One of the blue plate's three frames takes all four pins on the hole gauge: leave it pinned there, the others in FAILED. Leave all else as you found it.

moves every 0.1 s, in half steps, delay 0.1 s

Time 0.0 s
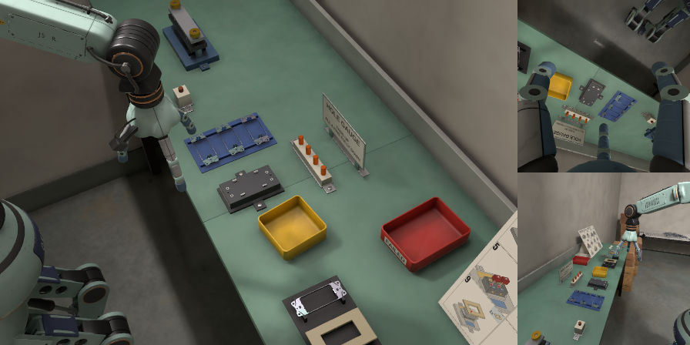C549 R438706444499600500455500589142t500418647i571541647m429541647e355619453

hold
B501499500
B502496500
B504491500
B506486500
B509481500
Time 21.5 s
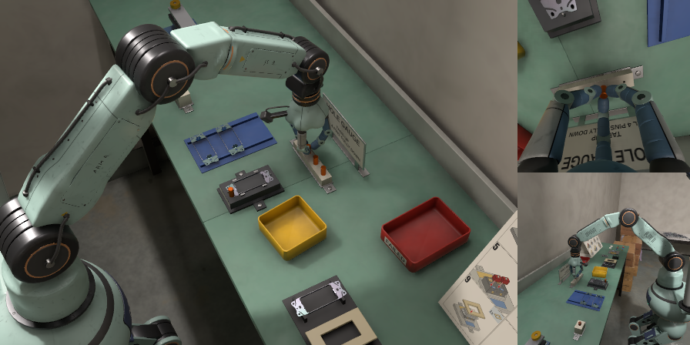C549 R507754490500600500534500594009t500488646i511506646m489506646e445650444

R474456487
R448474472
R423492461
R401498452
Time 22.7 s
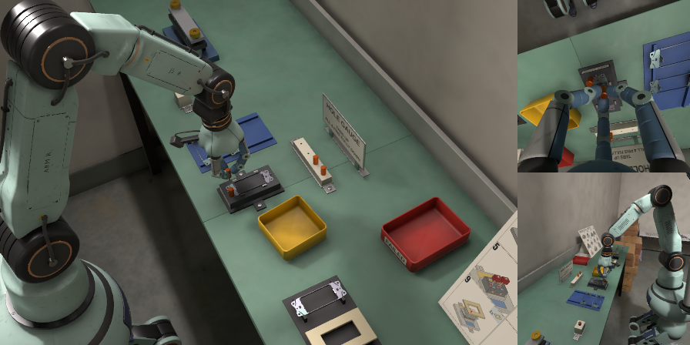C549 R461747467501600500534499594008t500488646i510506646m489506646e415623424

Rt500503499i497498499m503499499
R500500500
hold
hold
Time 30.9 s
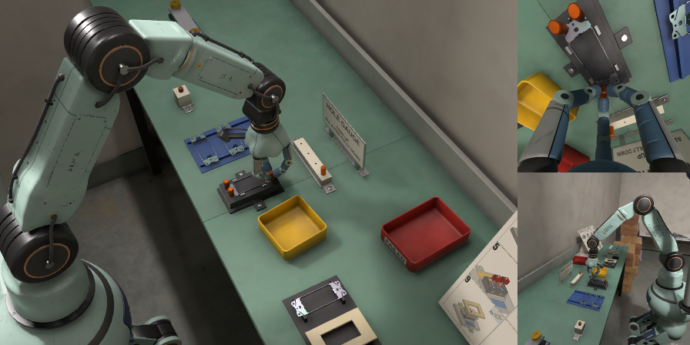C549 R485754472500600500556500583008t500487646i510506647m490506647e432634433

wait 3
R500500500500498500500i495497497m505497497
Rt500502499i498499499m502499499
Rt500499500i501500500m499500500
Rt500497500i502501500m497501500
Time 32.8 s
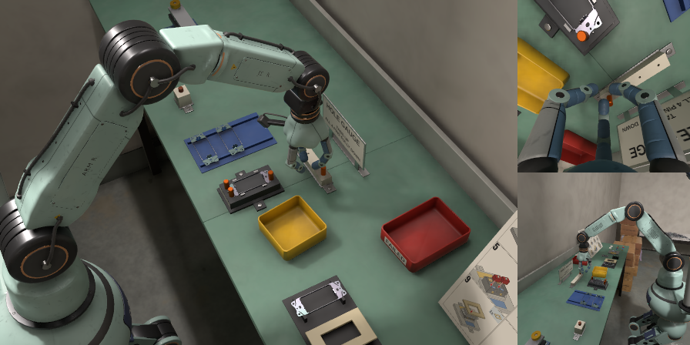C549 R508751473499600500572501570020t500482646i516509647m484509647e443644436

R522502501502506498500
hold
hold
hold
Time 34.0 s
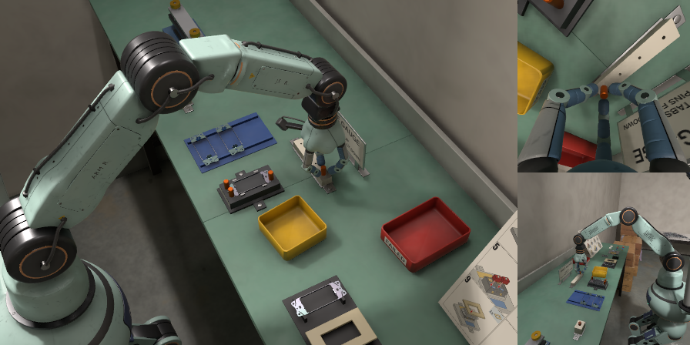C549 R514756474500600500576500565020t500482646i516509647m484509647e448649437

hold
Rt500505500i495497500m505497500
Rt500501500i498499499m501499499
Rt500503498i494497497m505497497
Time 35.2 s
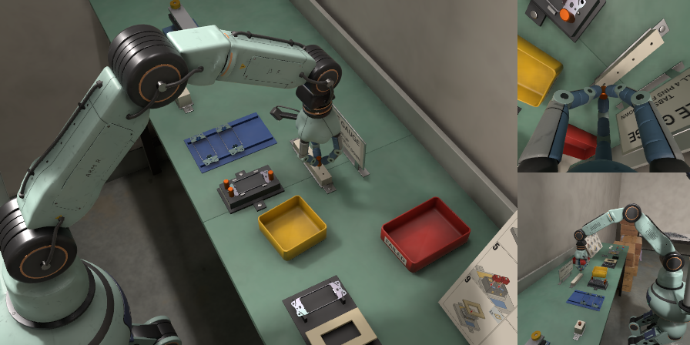C549 R510748474500600500576499565008t500488646i510505646m489506646e444645436

R408498509
R397500511
R404500510
R425502509
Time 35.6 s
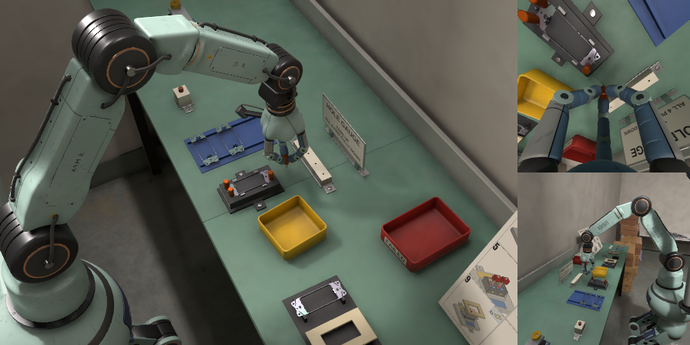C549 R491747476501600500576499565008t500488646i510505646m489506646e434636434

R454510506
R476516503
R492512501
hold
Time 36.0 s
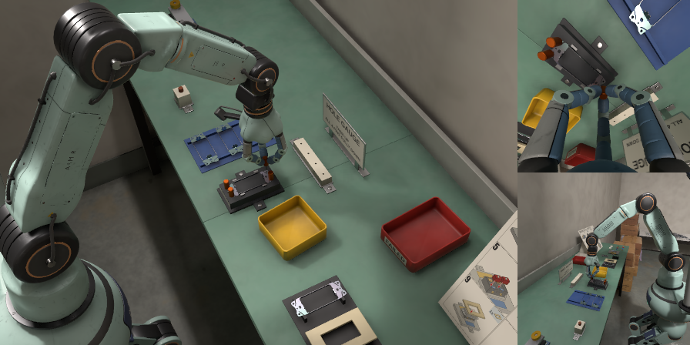C549 R482749477501600500576500565008t500488646i510505646m489506646e429632434

hold
hold
R500504500
R500508500
R500510500
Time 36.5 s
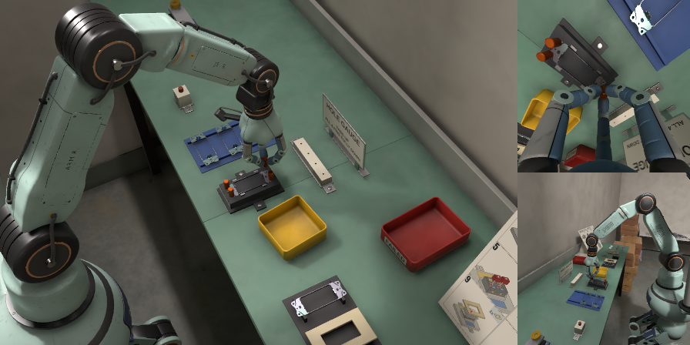C549 R482750477500600500576500565008t500488646i510505646m489506646e429632434

R500510500
R500510500
R500510500
R500510500
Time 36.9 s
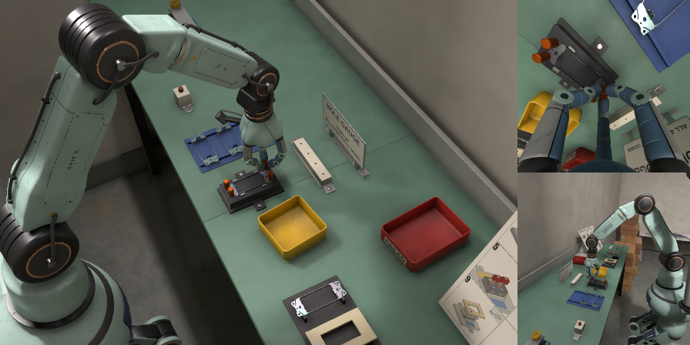C549 R482752477500600500576500565008t500488646i510505646m489506646e430633435

R500508500
R500510500
R500510500
hold
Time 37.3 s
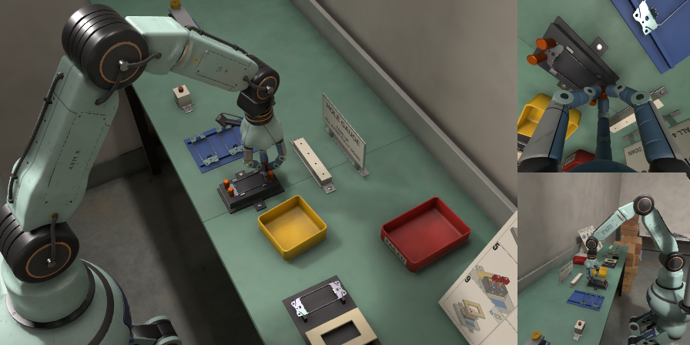C549 R482754477500600500576500565008t500488646i510505646m489506646e431634435

hold
hold
Rt500502499i497498499m503498499
R500500500500498500500t500501500i499500500m501500500
Rt500498500i502501500m498501500
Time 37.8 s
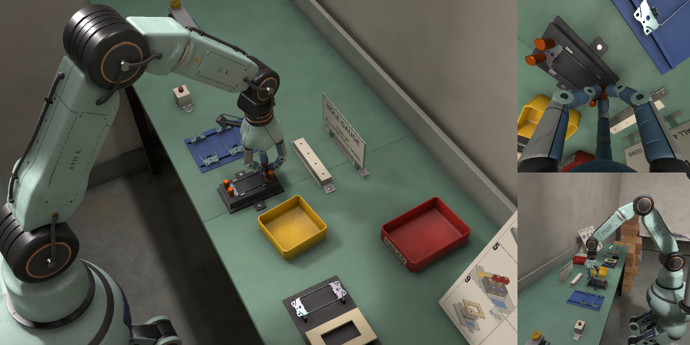C549 R482755477500600500575500566009t500488646i510506647m489506646e431634436

Rt500496500i503502500m497502500
hold
R500498500i503502500
R500484500
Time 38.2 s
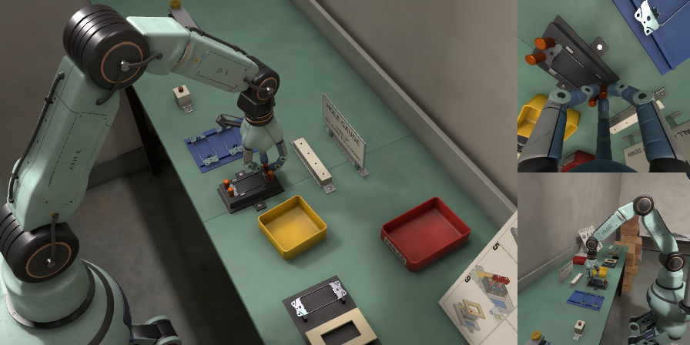C549 R482755477500600500575500566015t500484646i513507647m486508646e431634436

R500472502i499500500
R493470509500506500500t500500501i499500500
R485478522500514500500m501500500
R471490542500524500500
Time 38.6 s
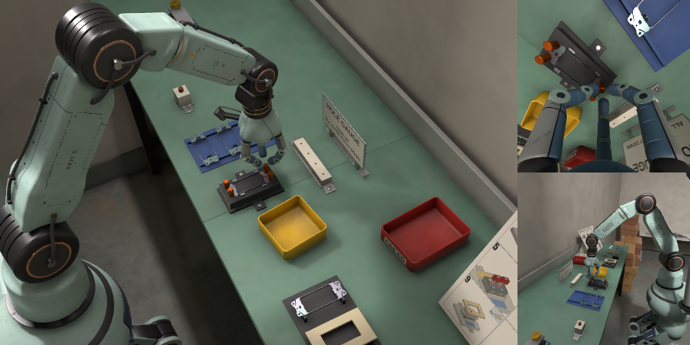C549 R481749479500600500577500564016t500483647i513508647m486508646e429632434

R459498561498534500500
R452502572498540498500
R449502575500544498500
R447502577500546500500
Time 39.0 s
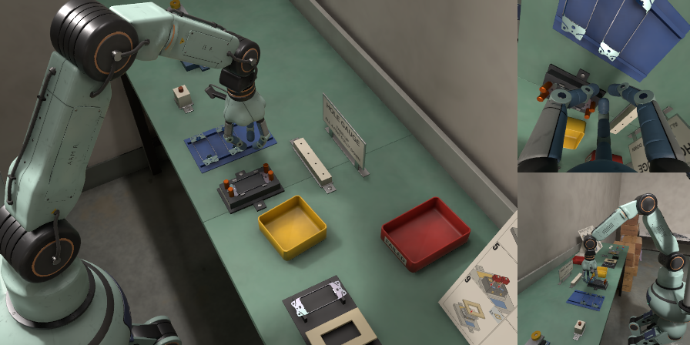C549 R472749492501600498591499542016t500484647i513508647m486508646e426633439

R449502577500546500500
R449502577500544498500
R450504571500542498500
R459512559500536500500
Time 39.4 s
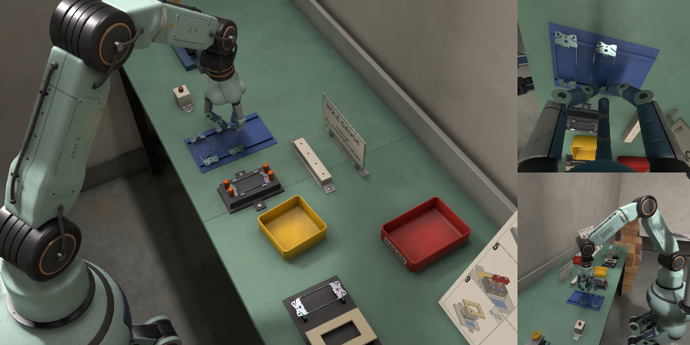C549 R461749509502600497600498509016t500484647i513508647m486508646e423636448

R471520544500526500500
R485530526502514500500
R493534511502506500500
R498524502
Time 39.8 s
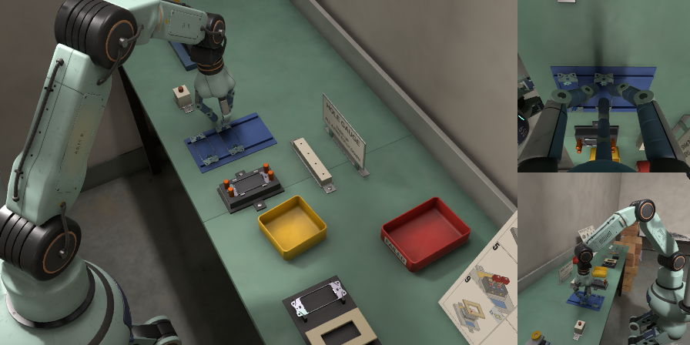C549 R455754517502600496600498492016t500484647i513508647m486508646e422641455

hold
hold
hold
R502508498
R502518498
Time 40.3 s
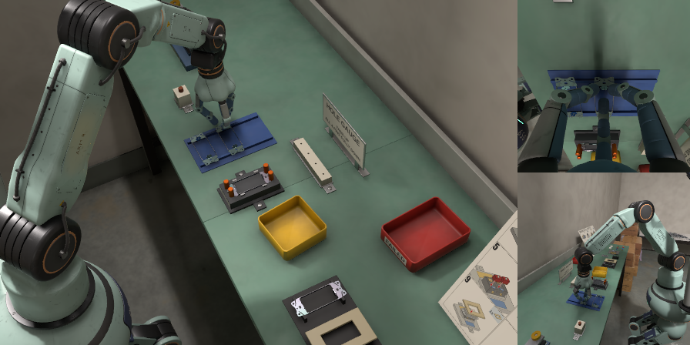C549 R455756517502600496600498492016t500484647i513508647m486508646e422642456

R502522500
R502520500
R500512500
hold
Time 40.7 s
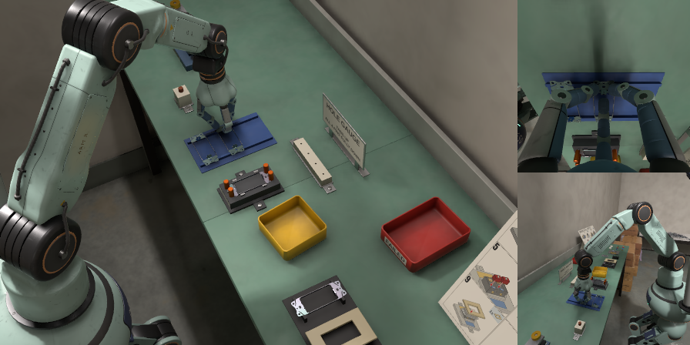C549 R455760517502600496600498492016t500484647i513508647m486508646e423644458

R500500500
Rt500506500i496497500m504498500
hold
Rt500506500i495497500m504498500
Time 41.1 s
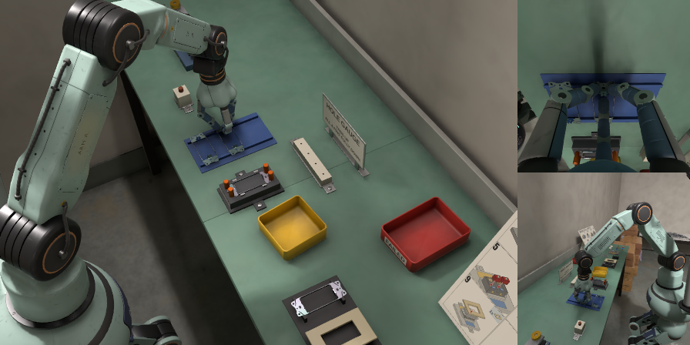C549 R455761517502600497600498492014t500485647i513508647m487508646e424644458

Rt500506500i495497500m504497500
Rt500506500i495497500m504497500
Rt500504499m501500499
Rt500504497i495497496m505497497
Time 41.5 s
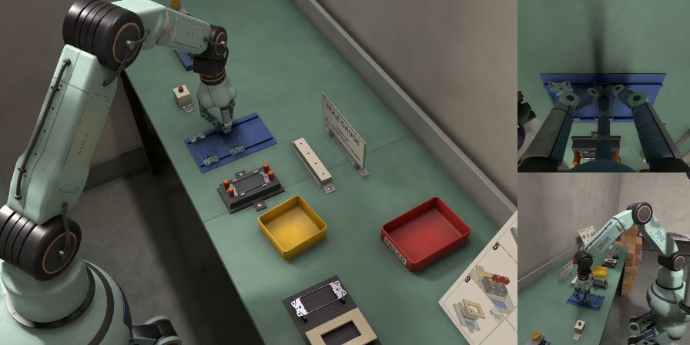C549 R455761517502600497600498492002t500492648i508504648m491505647e424644458

Ri494497496m506496496
R500498500t500506497i493496496m507495497
R500482500t500505498i494497497m506496497
R500462498i495497498m505497498
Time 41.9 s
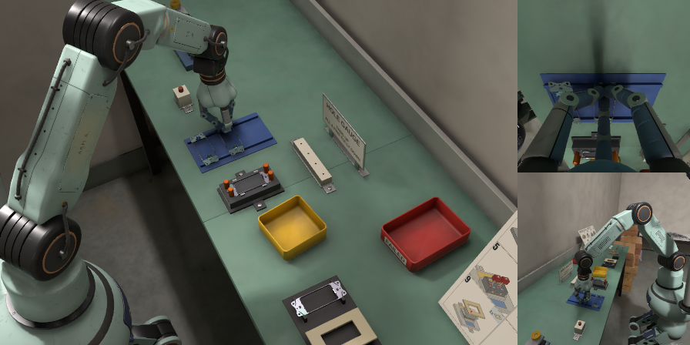C549 R455761517502600496600498492001t500493647i507504647m492505646e424644458

R505444493500496500500i495497497
R514434486500492500500m505496497
R533448472500486500500
R551470457498478500500
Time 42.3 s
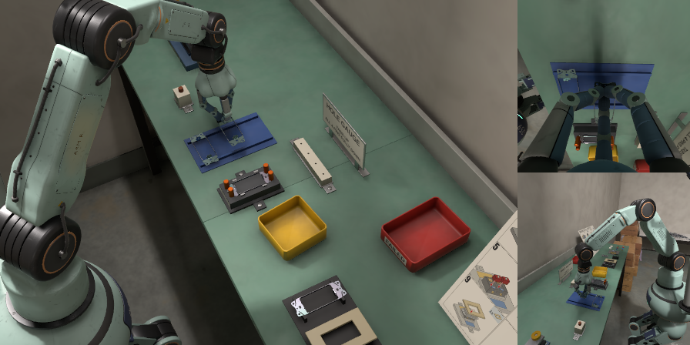C549 R457750515502600497600498495001t500493647i507504647m492506647e422639453

R566490444498470500500
R573496437500466500500
R576498430500464500500
R576498432498464500500
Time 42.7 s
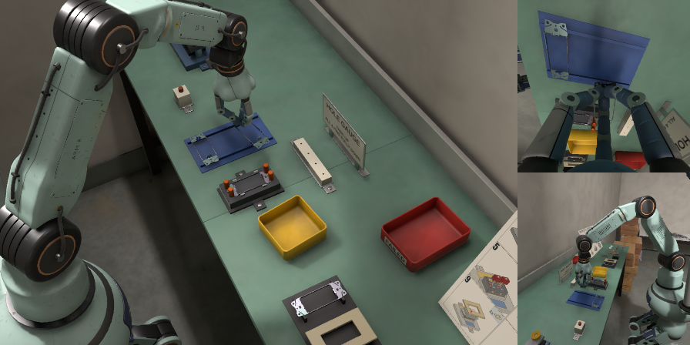C549 R470746504502600497599498516000t500493647i507504647m492505647e425636446

R577498434498464498500
R578498432500464498500i494497497
R576498430500464498500m506496497
R576500432498464498500m505496497
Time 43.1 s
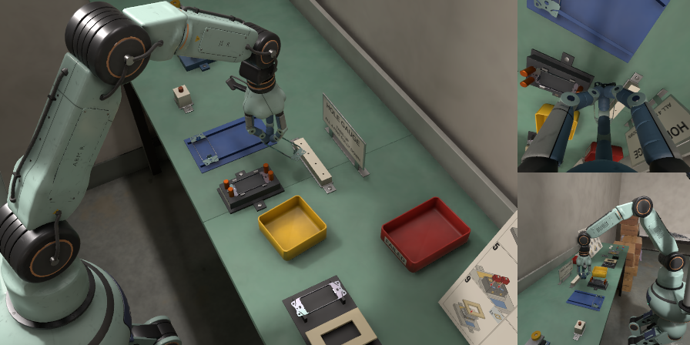C549 R487745489503600498591498542000t500493647i507504647m492505647e431636440

R577502434498464498500i495497497
R575502434498464500500i494497497
R576502432500464500500m506495497
R576504432500466498500t500506497
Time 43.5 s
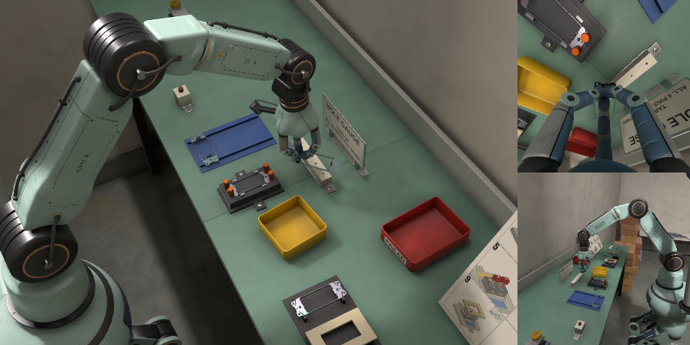C549 R503746475503600499576499565000t500493647i507504647m492505647e438639435

R576506430498464498500t500504498i495497497m505496497
R576506432498464498500t500505498
R576506432500464498500i494497497
R576506432500464498500
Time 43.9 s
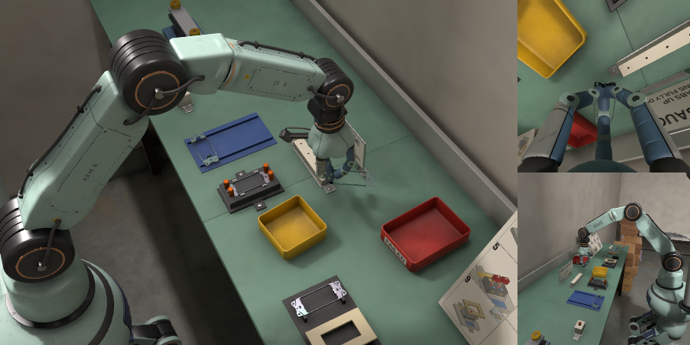C549 R520747460503600500557498582000t500493647i507504647m492505647e447644430

R574508432500464500500i495497497
R575510434498464500500i494497497
R576508432498464498500i495497497
R576508432500464498500
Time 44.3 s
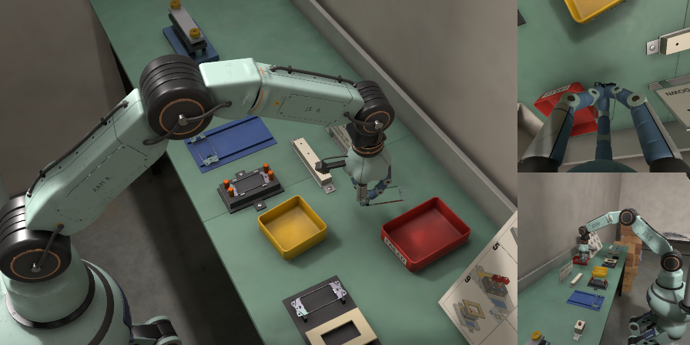C549 R537748445503600501532498595000t500493647i507504647m492505647e457653424

R575508434500466498500
R571508439500468498500i494497497
R553506453500474498500
R535504470500484498500t500506497i493496496m506495496
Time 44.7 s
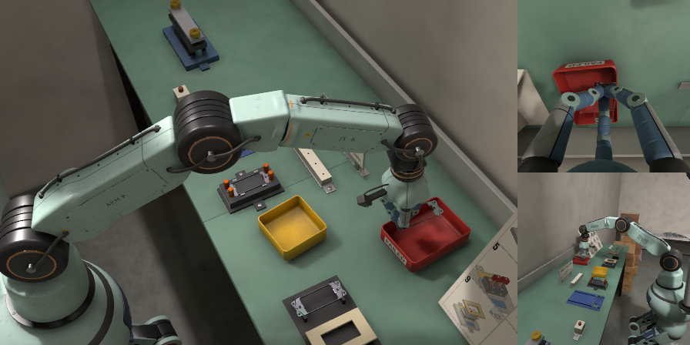C549 R553750431503600502507498600000t500493647i507504647m492505647e467667418

R516502486500492498500t500505498i494497497m505496497
Ri495497497
hold
hold
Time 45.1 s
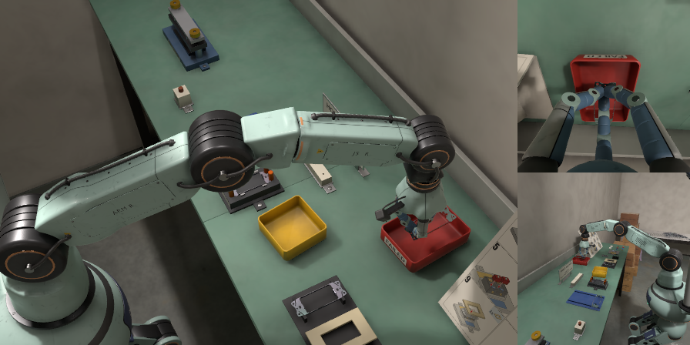C549 R557751427503600502499498600000t500493647i507504647m492505647e470673415

R500506502496498500500
R502514502494494499500
R502534502
R500550500t500503498i496498498m503497498
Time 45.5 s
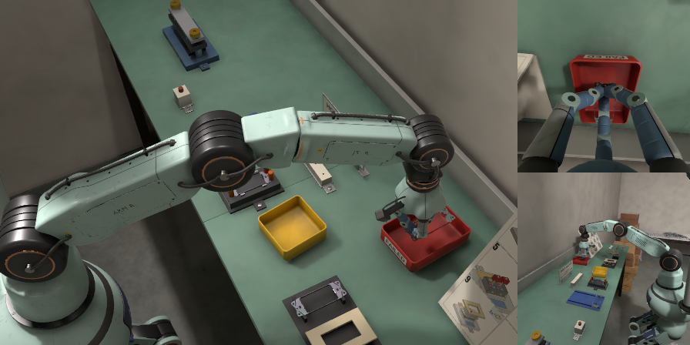C549 R558752427504600500497500600000t500493647i507504647m492505647e470674416

R500550500t500501499i499499499m501499499
R500538500t500499500i501501500m499501500
R500522500t500497500i503502500m498501500
Rt500495500i504503500m496502500
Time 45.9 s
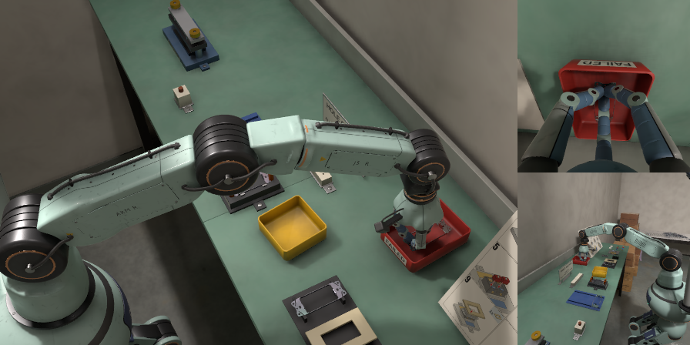C549 R558762427504600500497500600002t500492647i507504647m491506647e472677417

Rt500493500i505503500m495503500
R500500500t500495500m498501500
Ri502501500
Rt500500499
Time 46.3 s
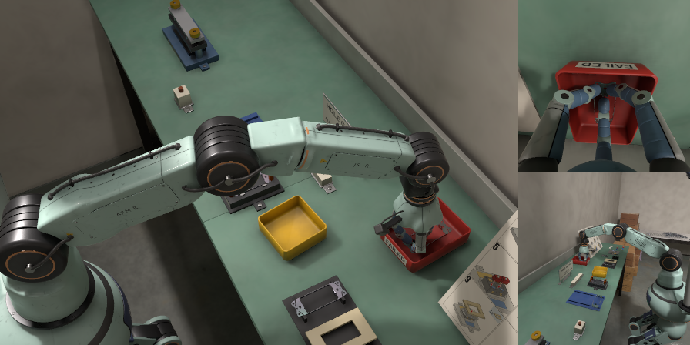C549 R558763427504600500497500600014t500485647i512507647m486508647e472678417

R500496500
R500480500
R500460500
R498440500
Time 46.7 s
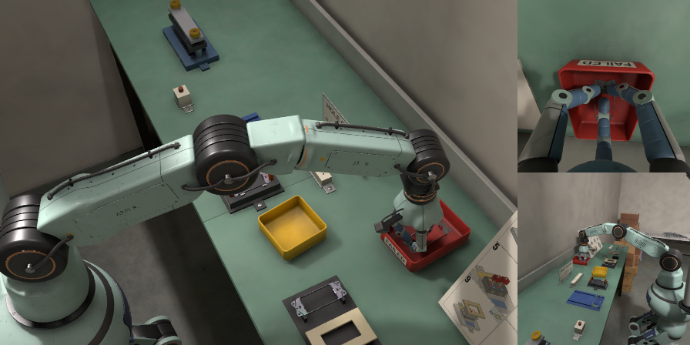C549 R558760427504600500497500600014t500485646i513507647m487508647e471677417

R494432503500502502500t500499501i501501500m499500500
R482450514500508502500t500499501
R463474527500516500500t500499500
R439488544500524500500
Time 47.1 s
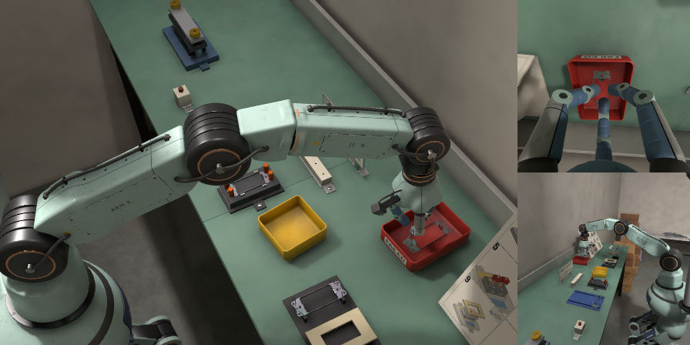C549 R555749429504600500501500600015t500484647i513508647m486508647e469671417

R420492556502532500500
R413494561502536500500
R409496564500536502500
R409496564500536502500
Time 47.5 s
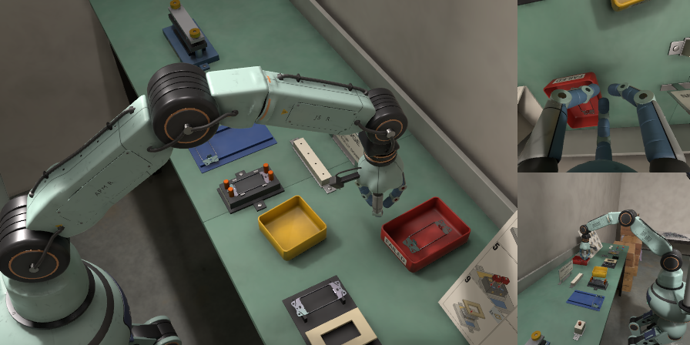C549 R538747441504600499525500597016t500484647i514508647m486508647e458654422

R409496564502538500500
R409496564502538500500
R409496564502536502500
R413498563500536502500
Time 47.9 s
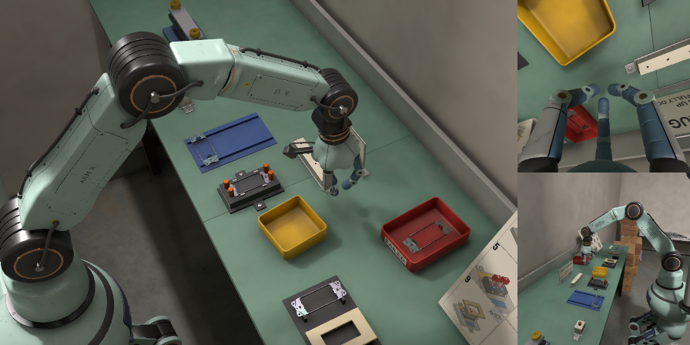C549 R518746455505600498550499586016t500484647i514508647m486508647e445642427

R411498563500538502500
R411500563502536502500
R411500563502536502500
R409502564502536502500
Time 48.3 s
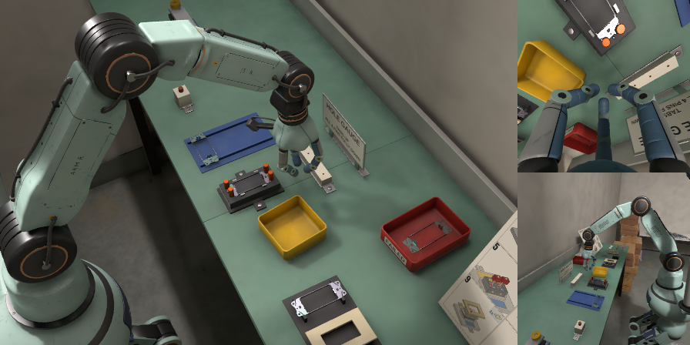C549 R498746469504600498572499569016t500484647i514508647m486508647e435635431

R411502563502536502500
R411504563502538502500
R411504563502538502500
R409504564500538500500
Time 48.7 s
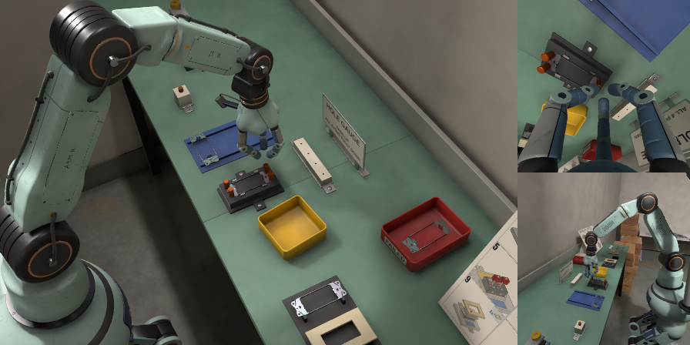C549 R479746482503600497588498547016t500484647i514508647m486508647e427632435

R409504564500538500500
R411506563502536502500
R411506563502536502500
R409506564502536502500
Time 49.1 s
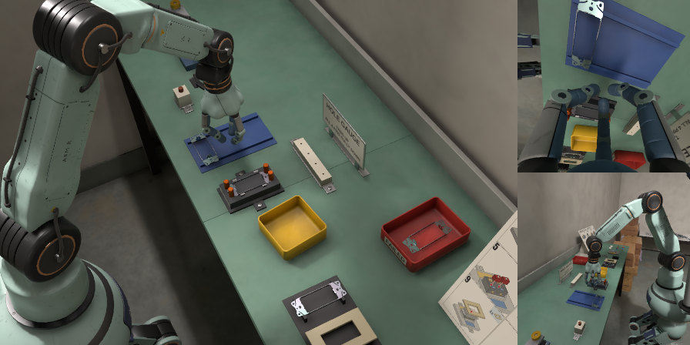C549 R459747496503600496598498521016t500484647i514508647m486508647e420631440

R416508559502534502500
R431516549502530502500
R448526537502522502500
R468534522502514502500
